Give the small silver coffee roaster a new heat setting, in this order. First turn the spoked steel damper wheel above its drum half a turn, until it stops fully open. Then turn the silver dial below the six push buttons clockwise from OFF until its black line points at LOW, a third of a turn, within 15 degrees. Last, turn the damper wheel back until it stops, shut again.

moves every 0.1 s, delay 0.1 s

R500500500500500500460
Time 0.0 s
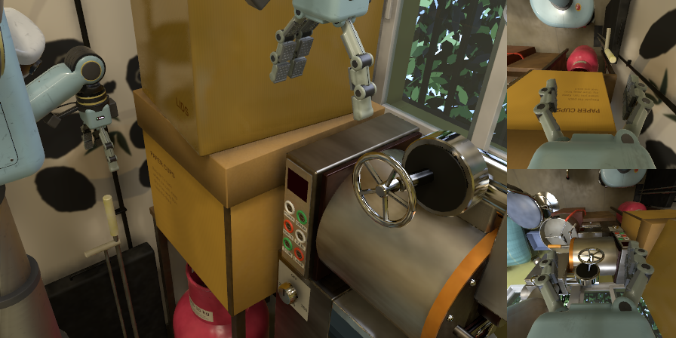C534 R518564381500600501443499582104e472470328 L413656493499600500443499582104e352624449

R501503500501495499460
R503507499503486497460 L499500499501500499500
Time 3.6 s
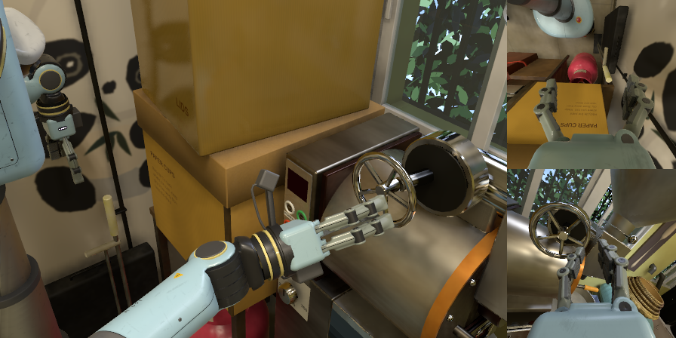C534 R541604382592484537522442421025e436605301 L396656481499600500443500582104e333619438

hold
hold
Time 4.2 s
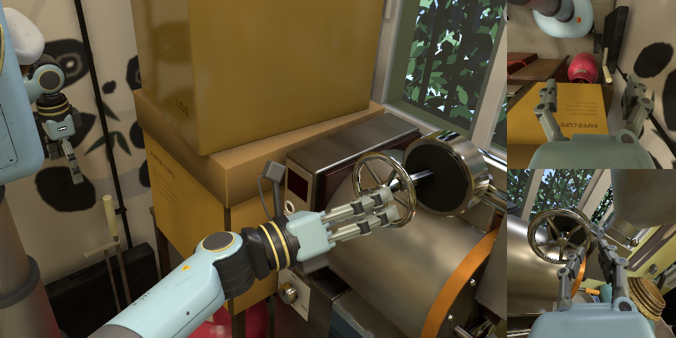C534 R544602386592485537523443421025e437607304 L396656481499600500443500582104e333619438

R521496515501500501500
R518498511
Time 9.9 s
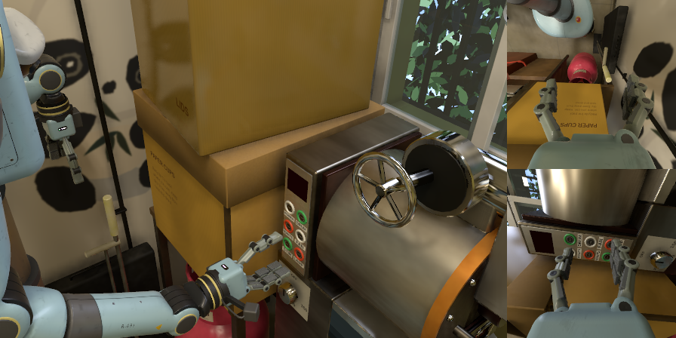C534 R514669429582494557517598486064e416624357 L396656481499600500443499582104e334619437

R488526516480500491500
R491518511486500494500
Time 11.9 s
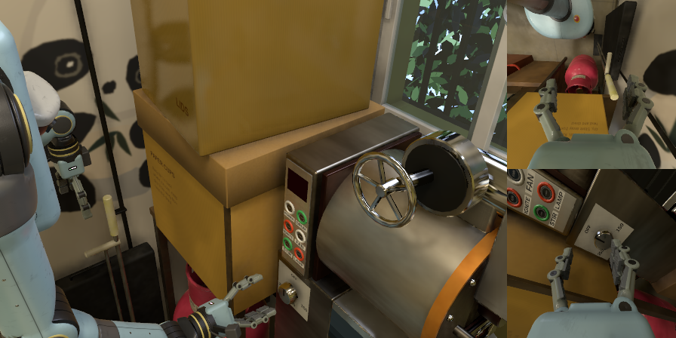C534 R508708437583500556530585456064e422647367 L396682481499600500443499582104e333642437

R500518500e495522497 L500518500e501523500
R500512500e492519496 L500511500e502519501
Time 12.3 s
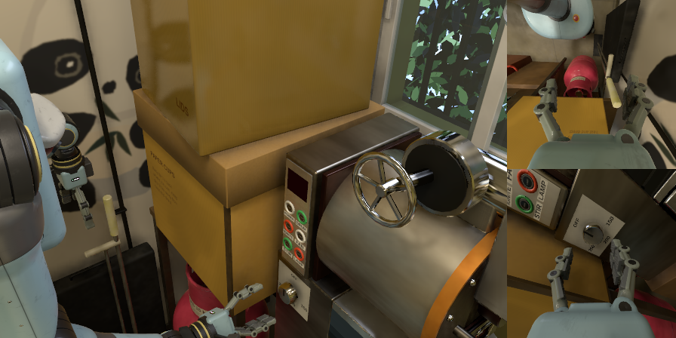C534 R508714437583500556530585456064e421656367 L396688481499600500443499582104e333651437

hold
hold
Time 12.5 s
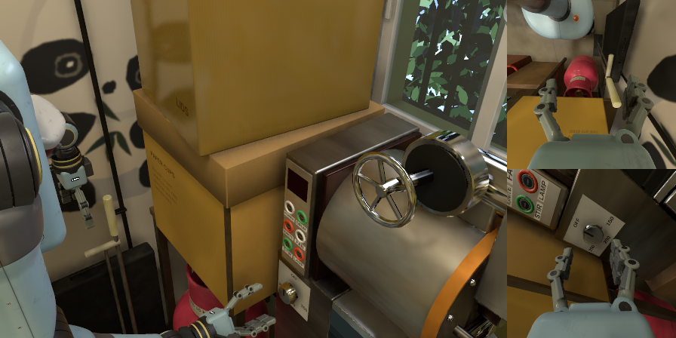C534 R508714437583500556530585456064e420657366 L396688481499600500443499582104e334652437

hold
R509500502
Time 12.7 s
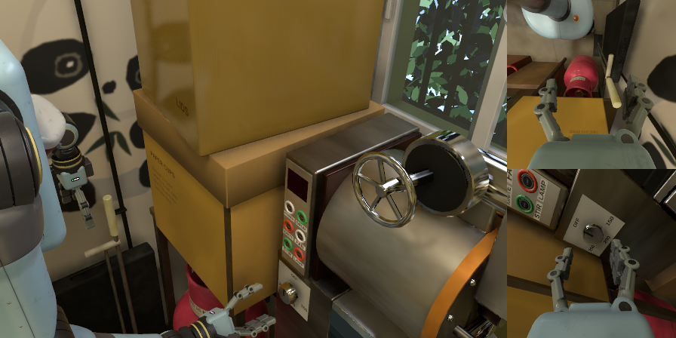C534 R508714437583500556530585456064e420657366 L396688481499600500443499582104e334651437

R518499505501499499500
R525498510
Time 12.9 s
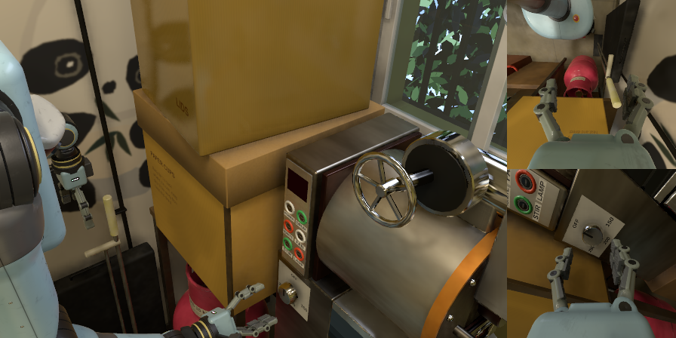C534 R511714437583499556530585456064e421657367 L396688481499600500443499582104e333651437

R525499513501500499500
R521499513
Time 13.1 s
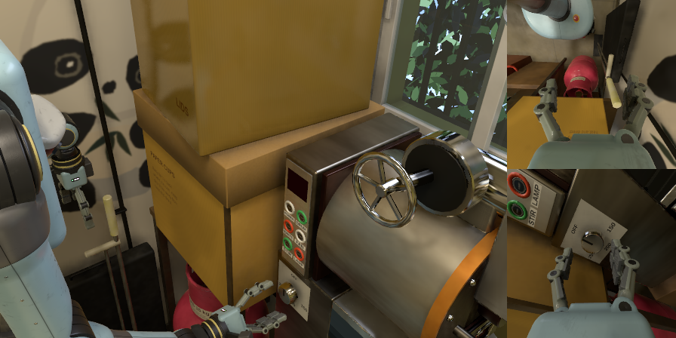C534 R516713440582498557532585457064e426657368 L396688481499600500443499582104e333651438

R515500510
R510500507
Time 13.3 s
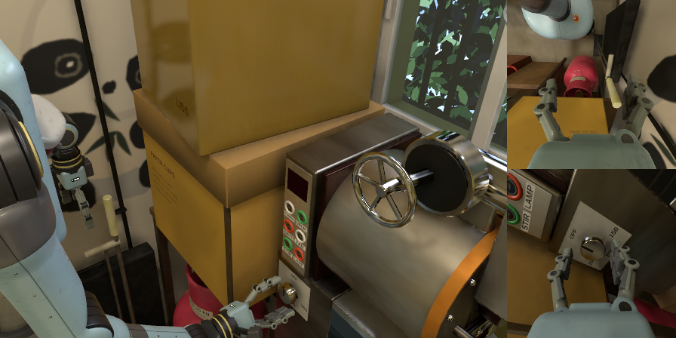C534 R520713442582497557532585458064e432656372 L396688481499600500443499582104e333651438

R507500505500500500460
R505500504500500500460
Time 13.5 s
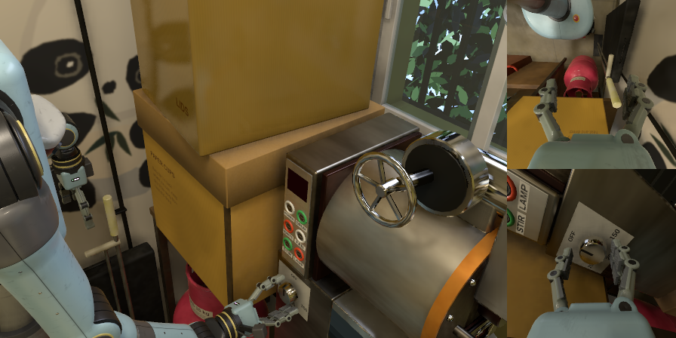C534 R522713444582497557532585458064e435656374 L396688481499600500443499582104e333651438

R503500502500500500460
R501500501500500500460
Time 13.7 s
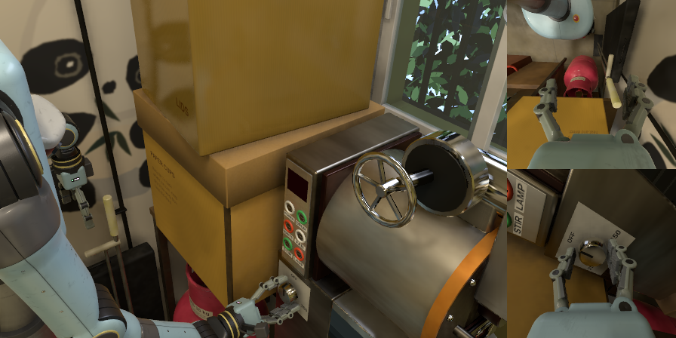C534 R523714444582498557532585458051e437655375 L396688481499600500443499582104e333651438

R500498501500499500490
R500498501500499500490
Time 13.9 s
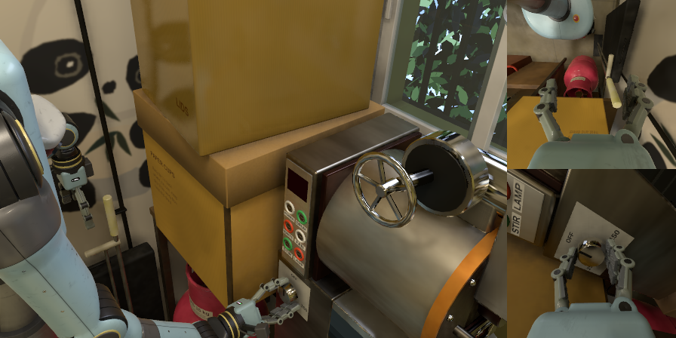C534 R523714444582498557532585458049e437655375 L396688481499600500443499582104e333651438

R500498501500500499490
hold
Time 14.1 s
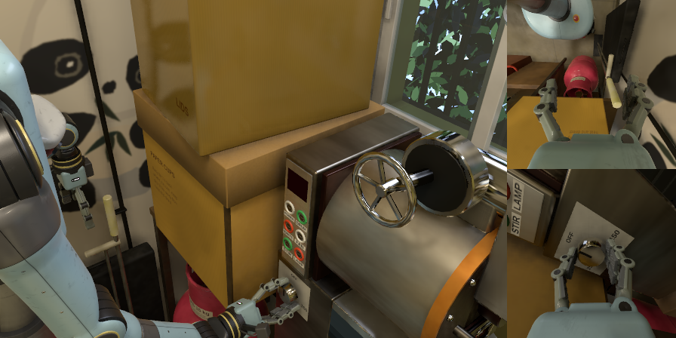C534 R523714444582498557532585457049e437655374 L396688481499600500443499582104e333651438

hold
R500498501508500505500
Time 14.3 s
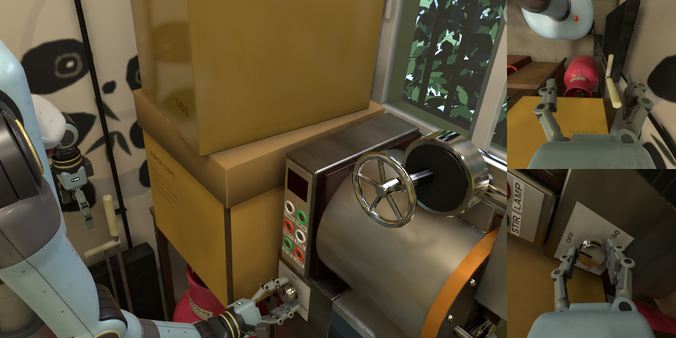C534 R523714444582498557532585457049e437655375 L396688481499600500443499582104e333651438

R500498501516500511500
R500498501526500518500
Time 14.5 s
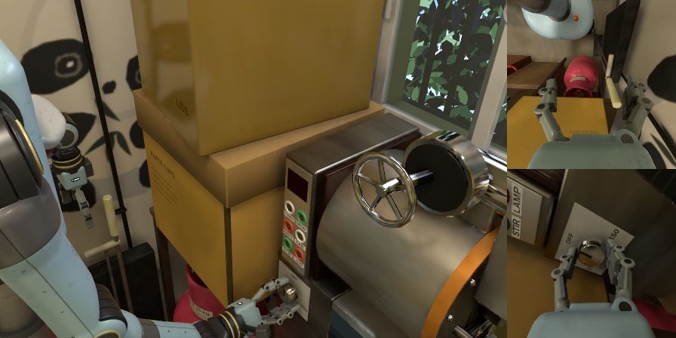C534 R523714444582498557528589463049e437655375 L396688481499600500443499582104e333651438

R500498501534500524500
R500498501541501529500
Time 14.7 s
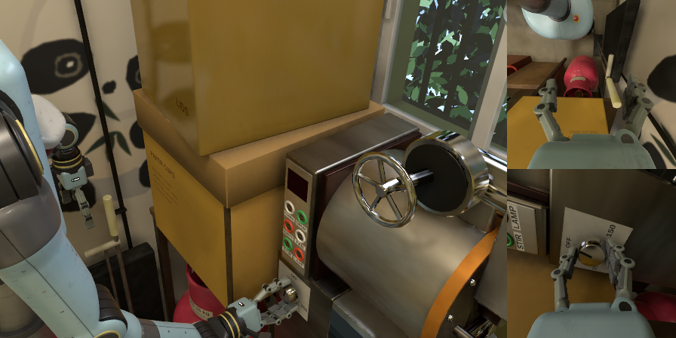C534 R523714444582498557516597482049e437655374 L396688481499600500443499582104e333651438

R500498501545501532500
R500498501546501533500
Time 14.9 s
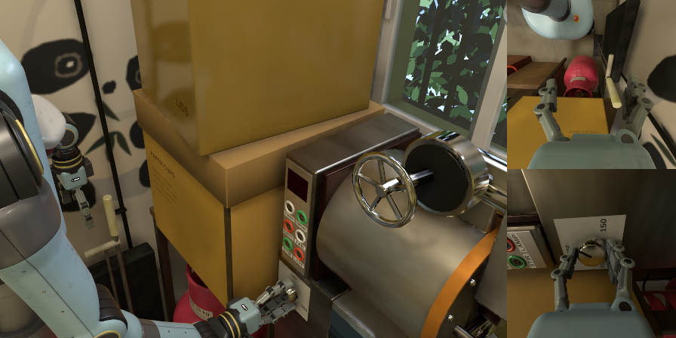C534 R523714444582498557495599511049e437655374 L396688481499600500443499582104e333651438

R500499501546500533500
R500499501547500533500
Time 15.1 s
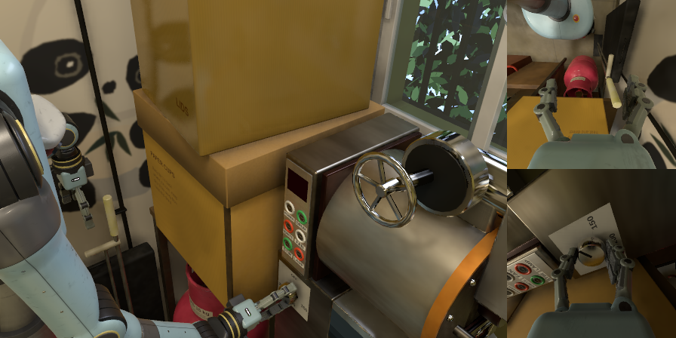C534 R523714444582498557473587542049e437655374 L396688481499600500443499582104e333651438

R500499501546501532500
R500499502542501530500
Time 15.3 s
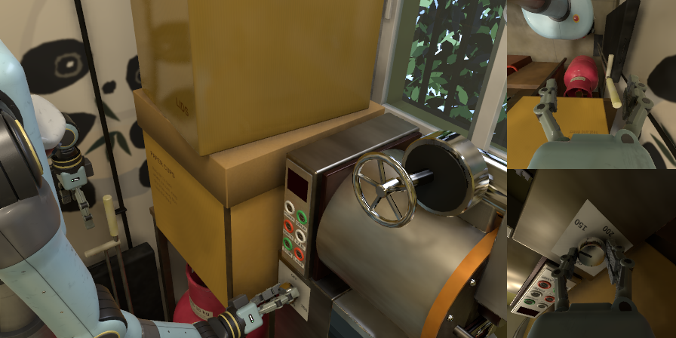C534 R523714444582497557455560566049e437655374 L396688481499600500443499582104e333651438

R500499502536501526500
R500499502526501518500
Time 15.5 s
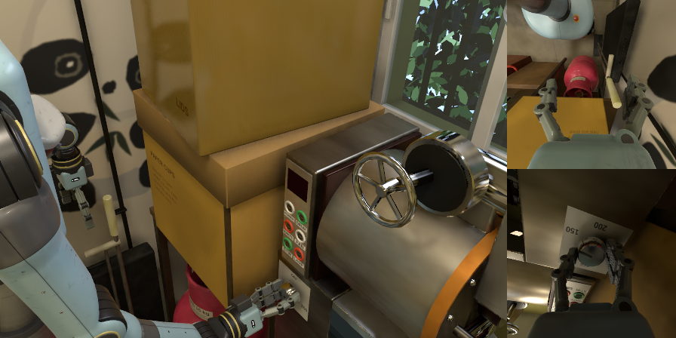C534 R523713444582498557446529579049e437655374 L396688481499600500443499582104e333651438

R500499502517501511500
R500499502508501506500
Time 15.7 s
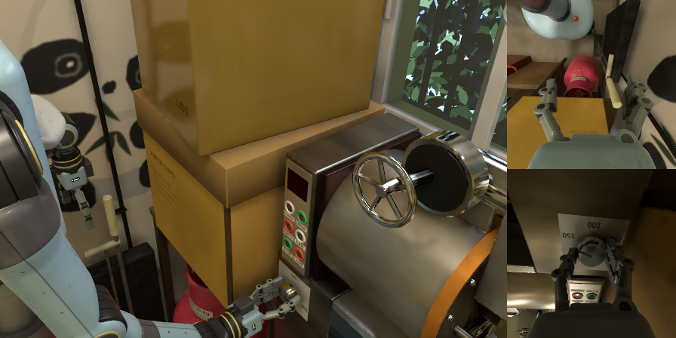C534 R523713444582497558443509582049e437655374 L396688481499600500443499582104e333651438

hold
hold
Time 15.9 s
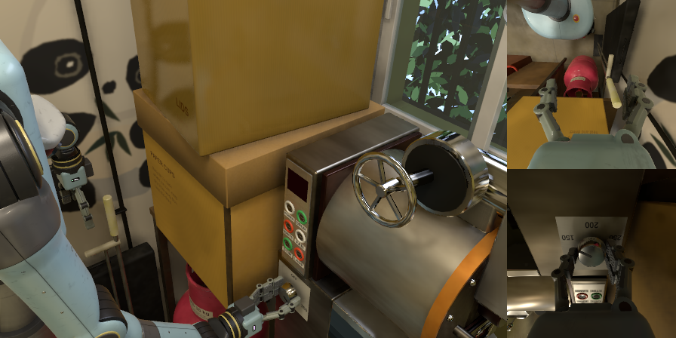C534 R523713444582498557443503582049e437655374 L396688481499600500443499582104e333651438

hold
R498499500500500500515
R497499498
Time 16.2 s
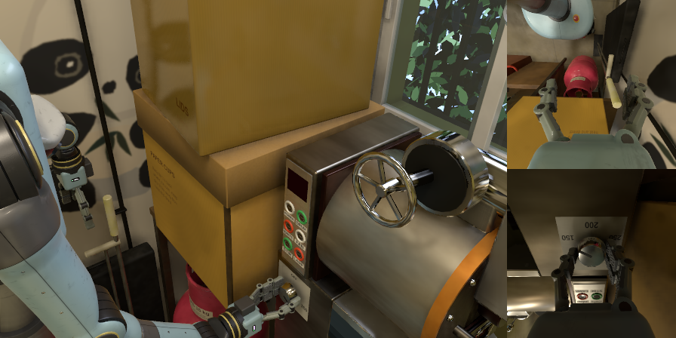C534 R523713444582498557443503582049e437655374 L396688481499600500443499582104e333651438

R493500496
R490501492
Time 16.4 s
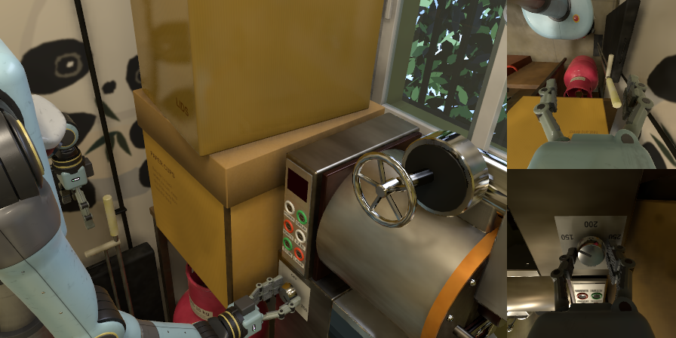C534 R523713444582497558442503582056e436656374 L396688481499600500443499582104e333651438

R487498487500500499500 L500500499
R487492483500499498461
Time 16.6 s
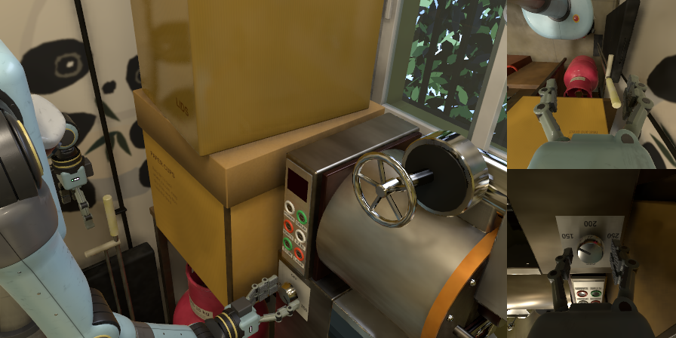C534 R520713443582498558443503582064e434656372 L396688481499600500443499582104e333651438

R493481478500498496500
R502469475499496493500
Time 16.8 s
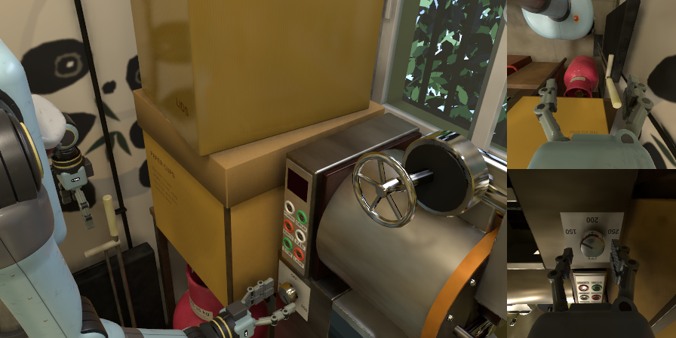C534 R518712439581497558442504582063e429657369 L396689481499600500443499582104e333651437

R509459474498495492500
R511455475497495492500
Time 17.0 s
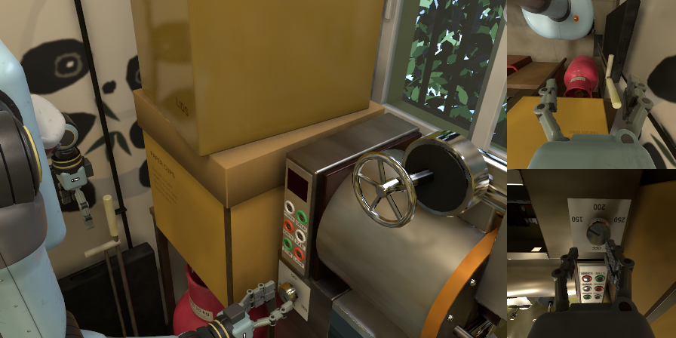C534 R517706434580494560440507580041e424657362 L396689481499600500443499582104e333651437

R511452477496496493500
R511450477495497495500
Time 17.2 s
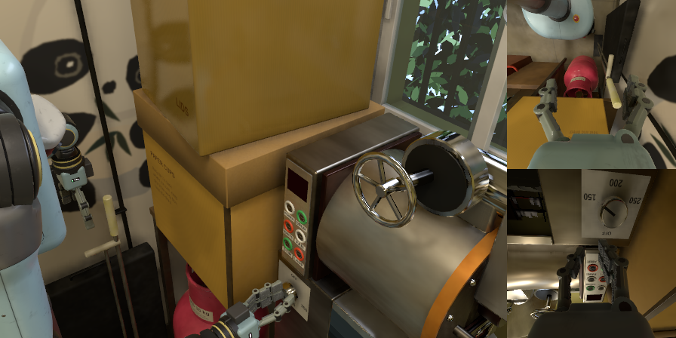C534 R519697429577491563438511578025e421657354 L396689481499600500443499582104e333651437

R511448477495499497500
R511447476496500498500
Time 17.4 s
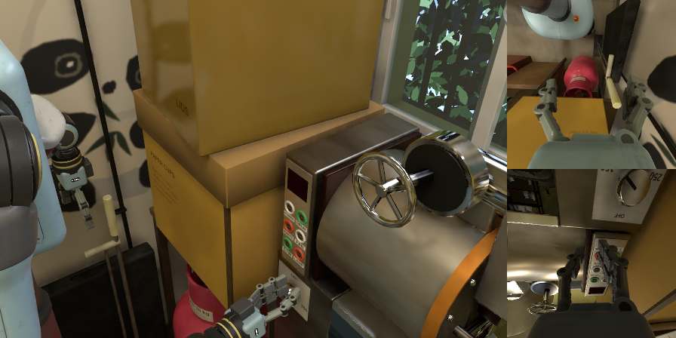C534 R521687425575491565436517575025e419656346 L396689481499600500443499582104e333651437

R511446475496501501500
R512444475496502503500
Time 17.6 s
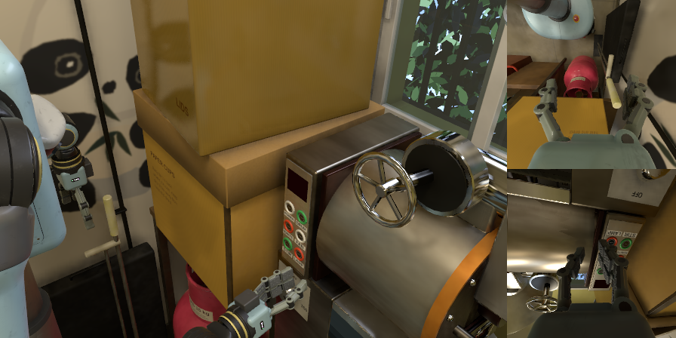C534 R523676420575493566436520574025e417655338 L396689481499600500443500582104e333651438

R511440477496502504500
R510438480495501504500
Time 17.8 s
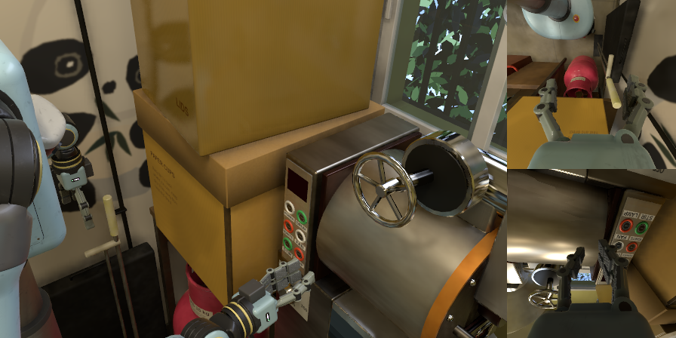C534 R525665414575497566436521574025e418653329 L396689481499600500443500582104e333651438

R509437485492500503500
R509439489489500501500
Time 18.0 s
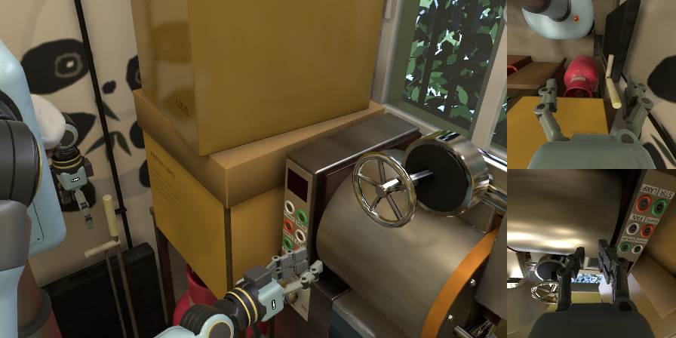C534 R526653410575502566435521573025e423649318 L396689481499600500443500582104e333651438

R510442492487500498500
R512445493485500494500
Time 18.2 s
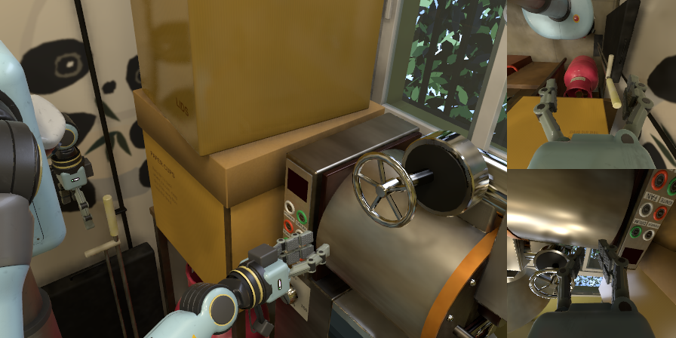C534 R527641407575509566434526571025e433643308 L396689481499600500443500582104e333651438

R515450493485501491500
R517456494485501489500
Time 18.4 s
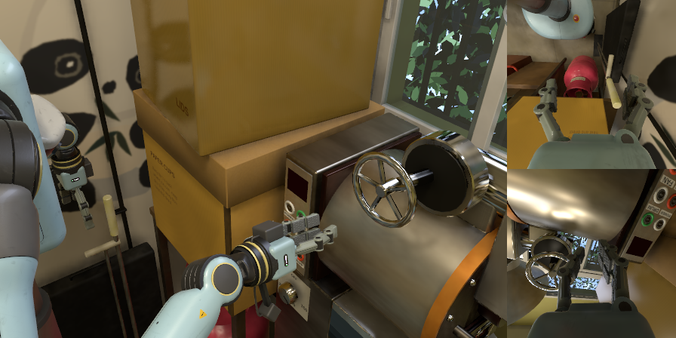C534 R529630406574514565435535567025e446635301 L396689481499600500443500582104e333651438

R517467496488501490500
R515476498491500492500
